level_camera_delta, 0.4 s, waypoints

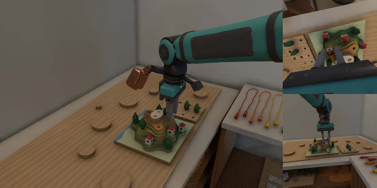R 101 445 666, 0 100 0, -50 0 -87, 30. Camera 503, 0 49 87, 100 1 0

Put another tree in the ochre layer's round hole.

R503475506500501500500
